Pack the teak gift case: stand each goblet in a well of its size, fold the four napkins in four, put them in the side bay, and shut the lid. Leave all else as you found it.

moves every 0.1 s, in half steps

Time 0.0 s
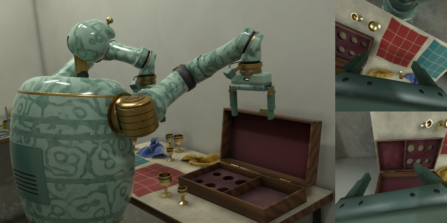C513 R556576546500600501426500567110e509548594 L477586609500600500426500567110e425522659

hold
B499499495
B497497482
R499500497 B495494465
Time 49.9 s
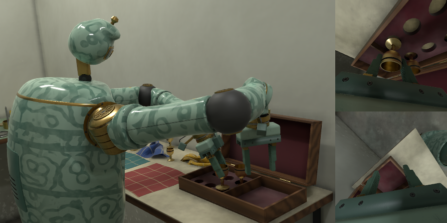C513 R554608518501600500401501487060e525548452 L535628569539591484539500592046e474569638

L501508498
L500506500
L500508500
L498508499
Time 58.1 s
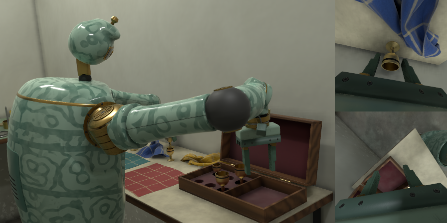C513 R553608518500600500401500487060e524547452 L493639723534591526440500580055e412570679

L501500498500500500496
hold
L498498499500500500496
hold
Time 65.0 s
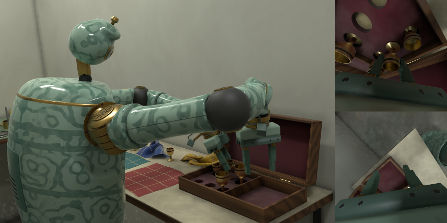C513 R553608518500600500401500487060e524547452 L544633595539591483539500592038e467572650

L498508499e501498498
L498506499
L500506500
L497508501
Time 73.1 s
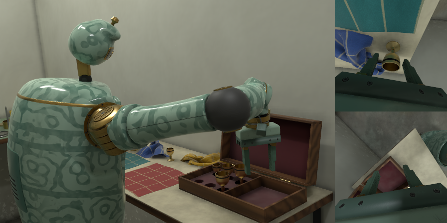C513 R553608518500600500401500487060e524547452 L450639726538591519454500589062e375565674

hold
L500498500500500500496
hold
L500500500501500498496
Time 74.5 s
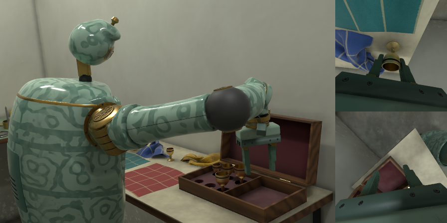C513 R553608518500600500401500487060e524547452 L450639726538590519454500589039e375565674

hold
L500490500
L500480500
L501460498
L499444497
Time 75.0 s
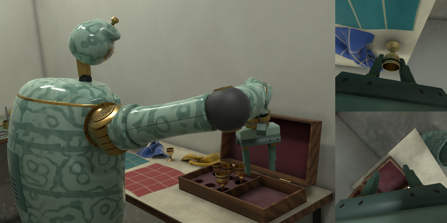C513 R553608518500600500401500487060e524547452 L450635726538590520454500589039e374565673

L502432492
L508428484500502500500
L519448463500506500500
L530472441500512500500
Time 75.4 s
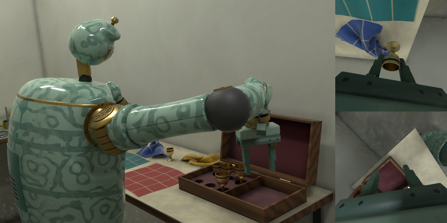C513 R553608518500600500401500487060e524547452 L452622722539590519456500590039e371564672

L536490429500514500500
L540498426500514500500
L540500426500514500500
L540500426498514499500
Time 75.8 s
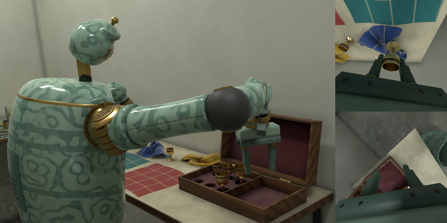C513 R553608518500600500401500487060e524547452 L461621706540590516465499594039e371563672

L538500425498512499500
L539500423500512500500
L539498423500514500500
L538498425500514500500
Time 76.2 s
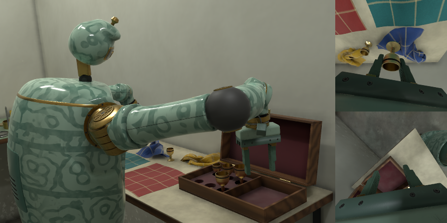C513 R553608518500600500401500487060e524547452 L469621690541590512474499597039e375564674

L537498427500514500500
L538500425497514501500e536496514
L538500425497512501500e541492516
L538498425500512500500e545492514
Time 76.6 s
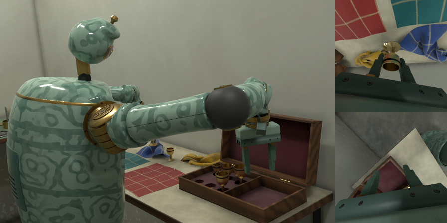C513 R553608518500600500401500487060e524546452 L476621677542591507483500598039e383563677

L538498425501514498500
L538498425500514500500
L538498425500512500500
L538498425500512500500
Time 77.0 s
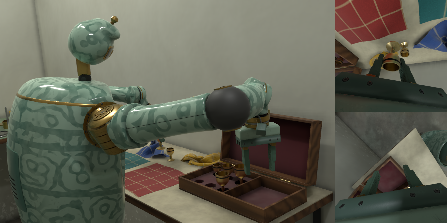C513 R553608518500600500401500487060e524546452 L485621661542591504492499600039e394563679

L538500425500514500500
L537500427498514499500e569492502
L538498425498514499500
L538498425500514500500
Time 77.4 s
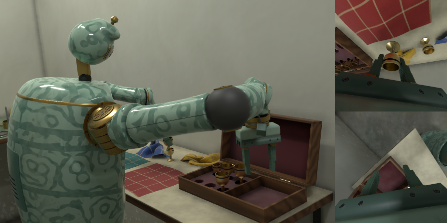C513 R553608518500600500401500487060e524546452 L494621643542591499503500600039e408562680

L538498425500512500500
L538498425500512500500
L536498426500514500500
L536498424500514500500
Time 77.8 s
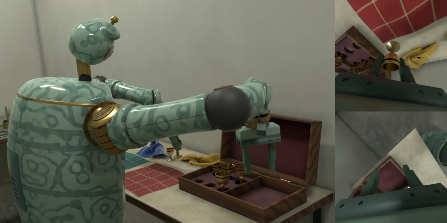C513 R553608518500600500401500487060e524546452 L502621627542591495512499599039e425561677

L537498427498512499500
L537498427498512499500
L537498427501514498500
L536498424501514498500
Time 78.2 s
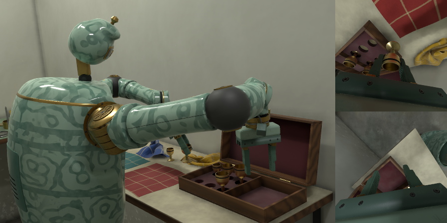C513 R553608518500600500401500487060e524546452 L511621612541591491522499598039e441561671

L536498424500512500500
L536500426498512499500
L537498427498514499500
L537498427500514500500
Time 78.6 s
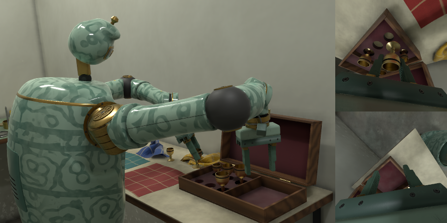C513 R553608518500600500401500487060e524546452 L519621596540591487531500595039e455562662

L537502427500512500500e556498448
L534510430500512500500
L521528455501508498500
L511542479499504497500
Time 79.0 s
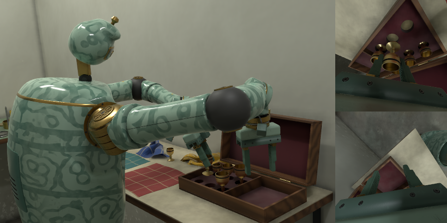C513 R553608518500600500401500487060e524546452 L526624582538591485538499592039e466563651

L503540495
L500526500
L497512501
hold
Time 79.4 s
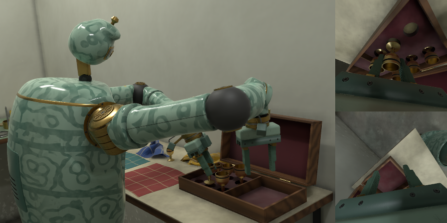C513 R553608518500600500401500487060e524546452 L526631581539591484539500592039e466568651

hold
hold
L500500500
L500504500
L498508499
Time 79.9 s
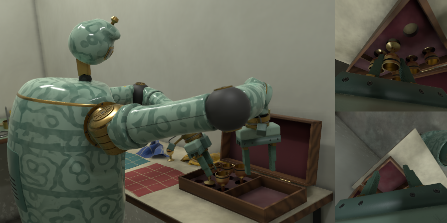C513 R553608518500600500401500487060e524546452 L526631582539591484539500592039e466568651

L498508499
L500508500
L500508500
L500506500
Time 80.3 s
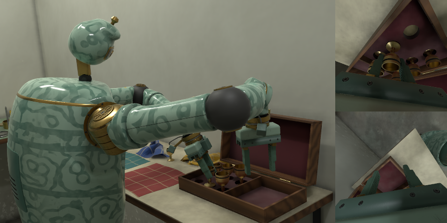C513 R553608518500600500401500487060e524546452 L526633581539591484539500592039e466570650

L498506499
L498508499
L498508499
L499508502
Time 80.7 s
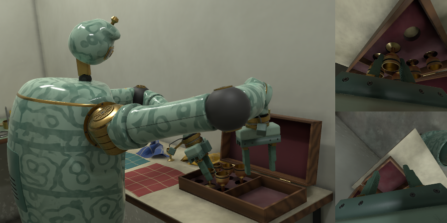C513 R553608518500600500401500487060e524546452 L526635581539591484539500592039e466571650

L499508502
L498508499
L498508499
L498506499
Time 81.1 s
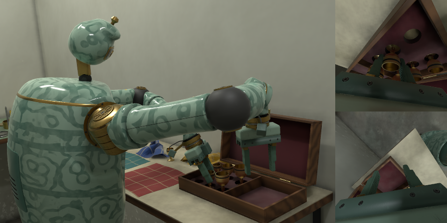C513 R553608518500600500401500487060e524546452 L526637581539591484539500592039e466573650

hold
hold
L500502500500500500517
hold
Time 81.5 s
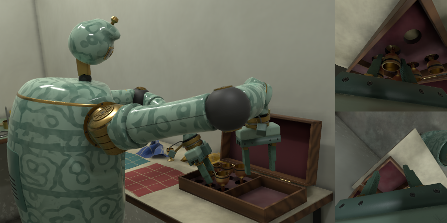C513 R553608518500600500401500487060e524546452 L526638582539590484539500592056e466573650

hold
hold
L498498499
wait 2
L496492500
L492484503
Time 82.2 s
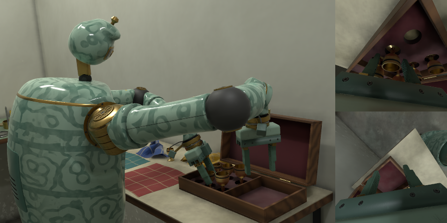C513 R553608518500600500401500487060e524546452 L526637581539590484539500592056e466573650

L488470505
L482458509
L476448512
L474446516
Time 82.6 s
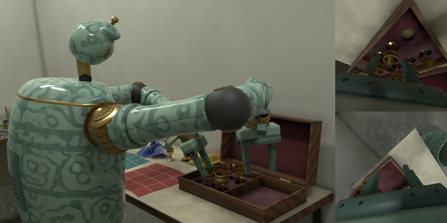C513 R553608518500600500401500487060e524546452 L522629583540590484539500592056e464567654

L471454530501494503500
L470466545501488503500
L472482555500486500500
L473496562500484500500
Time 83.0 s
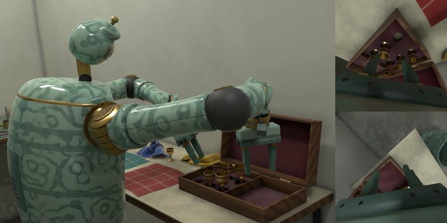C513 R553608518500600500401500487060e524546452 L517622592540591487532500595056e457561661

L473502565500484500500
L476502564500484500500
L476502564500484500500
L476502564500482500500
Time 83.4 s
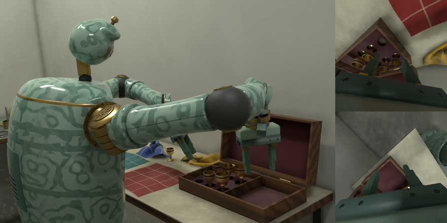C513 R553608518500600500401500487060e524546452 L511622606542590491521500598056e446561669

L474502563500482500500
L476502564502484501500
L476502564501484503500
L474502563499484502500
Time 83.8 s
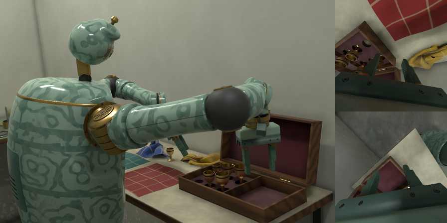C513 R553608518500600500401500487060e524546452 L506623620542591497509500600056e435562674

L473502565500484500500
L474502563500484500500
L475502566502482501500
L476502564502482501500e449494512
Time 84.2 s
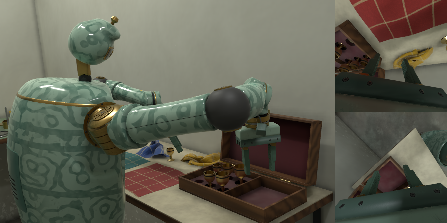C513 R553608518500600500401500487060e524546452 L501623633542591501496500600056e422562678

L473500565500482500500
L473500565500484500500
L473502565500484500500
L475502566500482500500
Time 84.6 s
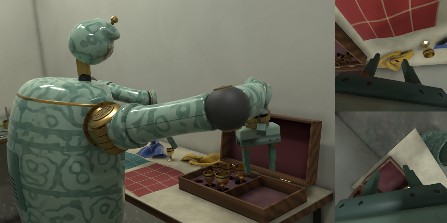C513 R553608518500600500401500487060e524546452 L495624647541591506484500599056e411562680

L474500563502482501500
L474500563502484501500
L475502566500484500500
L476504564500484500500
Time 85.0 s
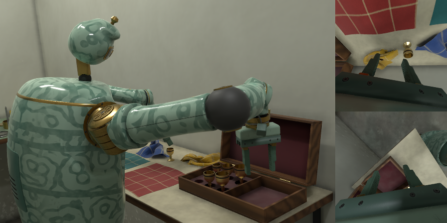C513 R553608518500600500401500487060e524546452 L490624661540591512472500596056e401563680

L481512560500484500500
L490526555500484500500
L503542542
L514552525
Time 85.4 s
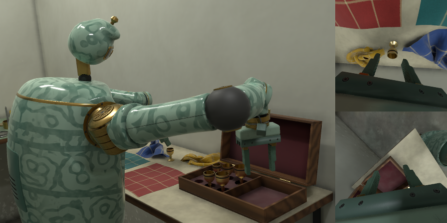C513 R553608518500600500401500487060e524546452 L488630673539591515462500593056e398565680

L520552514503500499500
L518546509e529508501
L513532505
L510518503
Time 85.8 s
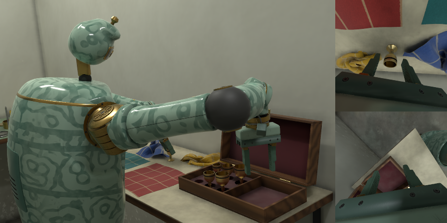C513 R553608518500600500401500487060e524546452 L492639675539591516462499593056e403567680

hold
hold
hold
L500498500500500500496
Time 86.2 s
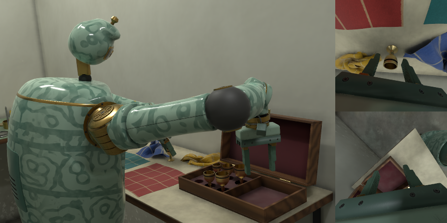C513 R553608518500600500401500487060e524546452 L492641675539591516462500593056e404567680

hold
L500500500500500500496
hold
L498498499500500500496
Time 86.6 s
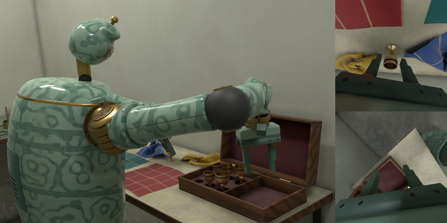C513 R553608518500600500401500487060e524546452 L493641675539591516462500593048e404567680

L498498499
L498498499500500500496
hold
L500500500500500500496
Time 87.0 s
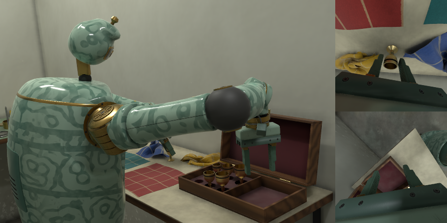C513 R553608518500600500401500487060e524546452 L492641675539591516462500593040e404567680

hold
L500498500500500500496
hold
L498498499500500500496
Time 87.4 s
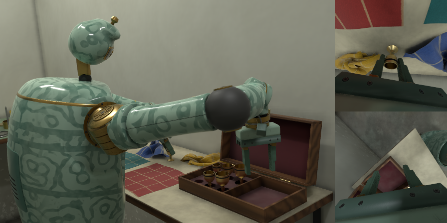C513 R553608518500600500401500487060e524546452 L493640675539591516462500593030e404567680

L498500499
hold
hold
L500500500500500500496
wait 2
L500492500
L500480500
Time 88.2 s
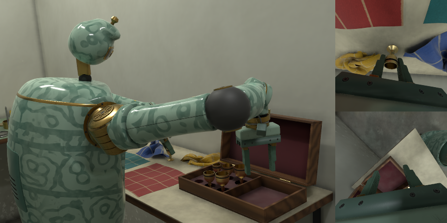C513 R553608518500600500401500487060e524546452 L493640675539591516462500593030e404567680

L498460499
L499444497
L501432489500502500500
L505432478500504500500
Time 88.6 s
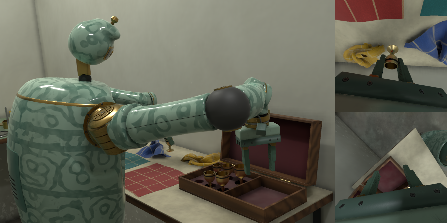C513 R553608518500600500401500487060e524546452 L493629674539591516463500593030e402564680

L515454454500512500500
L521478432500520500500
L525492421500522500500
L524498418500522500500e543492499
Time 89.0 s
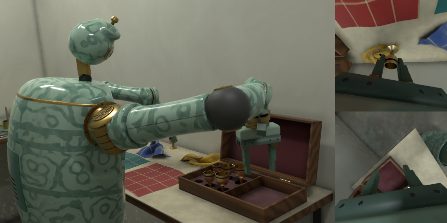C513 R553608518500600500401500487060e524546452 L497623660541591511476499597030e407562680

L524500418500524500500
L523498420498524499500
L523498420498522499500
L523498420500522500500
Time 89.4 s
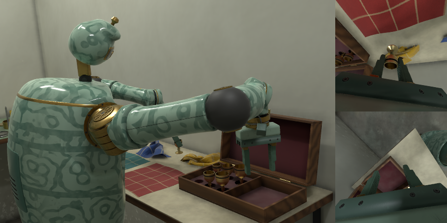C513 R553608518501600500401500487060e524547452 L502623642542591503493500600030e417561679

L523500420500522500500
L523500420498522499500
L521498419498522499500
L521498419500522500500
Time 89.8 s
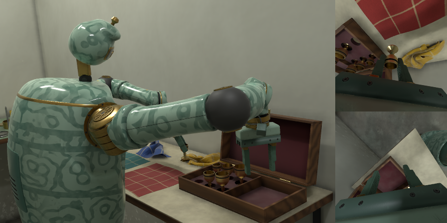C513 R553608518500600500401500487060e524547452 L507623625542591496509500600030e430562676

L523498420500522500500
L523498420500522500500
L521498419498522499500e558496469
L521500419498524499500
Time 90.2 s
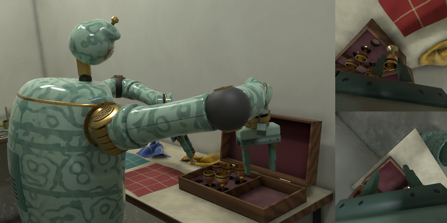C513 R553608518500600500401500487060e524546452 L513623608541591489525500597030e443561670

L523500420501524498500
L520506425501522498500
L515524445500516500500
L506540471
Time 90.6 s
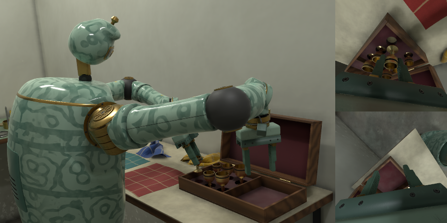C513 R553608518500600500401500487060e524546452 L517627594539591484538500592030e455563662

L501538489498502499500
L501524498
L499510502
L497502501
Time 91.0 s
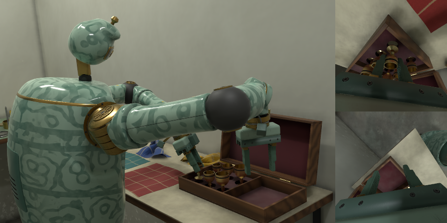C513 R553608518500600500401500487060e524546452 L517631594539591484539500592030e455568662

hold
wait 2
L498502499
L498506499
L498508499
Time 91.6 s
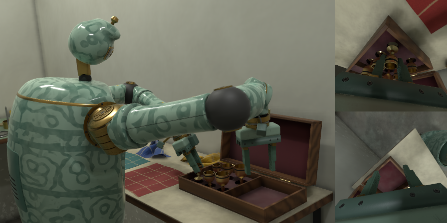C513 R553608518500600500401500487060e524546452 L516632594539591484539500592030e455568662

L498508499
L498508499
L498508499
L498508499
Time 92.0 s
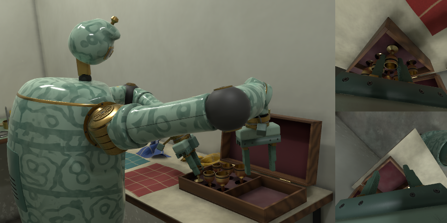C513 R553608518500600500401500487060e524546452 L516634593539591484539500592030e455570661

L500508500
L500508500
L497508501
L497508501
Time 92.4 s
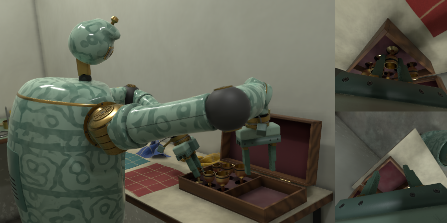C513 R553608518500600500401500487060e524546452 L516636593539591484539500592030e455571661

L500508500
L500508500
L500508500
L498508499
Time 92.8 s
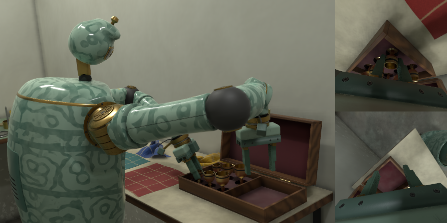C513 R553608518500600500401500487060e524546452 L516638594539591484539500592030e455572661

L498506499
L498498499
hold
hold
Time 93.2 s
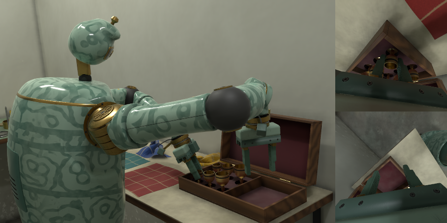C513 R553608518500600500401500487060e524546452 L516638593539591484539500592030e455573661

hold
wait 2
L498500499500500500518
hold
hold
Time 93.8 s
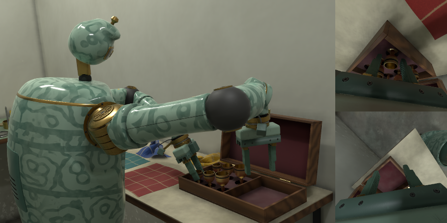C513 R553608518500600500401500487060e524546452 L516638593539591484539500592048e455573661

hold
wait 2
L496492503
L494486504
L488474505
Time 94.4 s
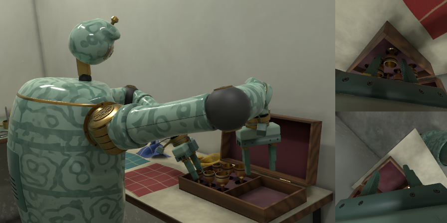C513 R553608518500600500401500487060e524546452 L515637594539591484539500592048e455572662

L484464505
L480454508
L478450507
L478452507
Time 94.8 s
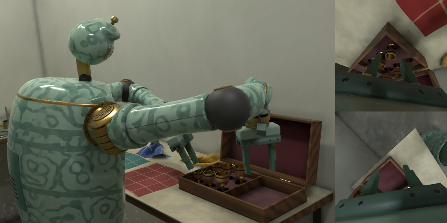C513 R553608518500600500401500487060e524546452 L511627596539591484539500592048e452566664

L481458506
L488470505
L492482503
L496492503
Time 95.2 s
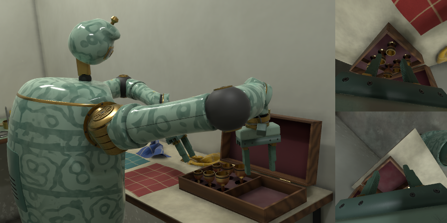C513 R553608518500600500401500487060e524546452 L509621597539591484539500592048e450561666

hold
hold
hold
B498502502
B493509508
